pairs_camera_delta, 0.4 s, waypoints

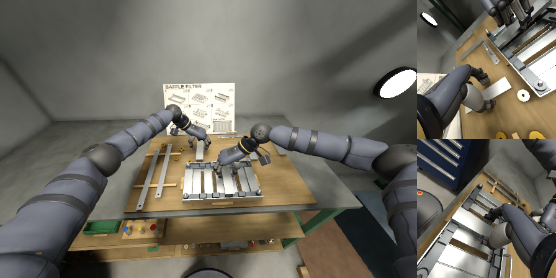R 75 146 572, 0 79 61, -100 3 -3, 30, tips 15 24 124, 24 69 125, 7 69 125, -10 42 56, -22 42 51. L -47 46 712, 0 76 65, -100 0 0, 45, tips 15 -17 124, 24 -76 125, 6 -76 125, -9 -41 66, -21 -39 60. Base. Camera 1400, 0 -76 -65

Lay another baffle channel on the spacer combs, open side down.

R: position x=+0 y=+4 z=+3 grip=-15 thumb thumb_x=+3 thumb_y=+29 thumb_z=-10 index index_x=-2 index_y=-15 index_z=-4 middle middle_x=-2 middle_y=-13 middle_z=-5 ring ring_x=+0 ring_y=+0 ring_z=+1 little little_x=+1 little_y=+0 little_z=+1 | L: position x=+0 y=+0 z=+0 grip=-1 thumb thumb_x=+0 thumb_y=+0 thumb_z=+0 index index_x=+0 index_y=+0 index_z=+0 middle middle_x=+0 middle_y=+0 middle_z=+0 ring ring_x=+0 ring_y=+0 ring_z=-1 little little_x=+0 little_y=+0 little_z=+0 | base forward=+0 left=+0 turn_left=+0.0
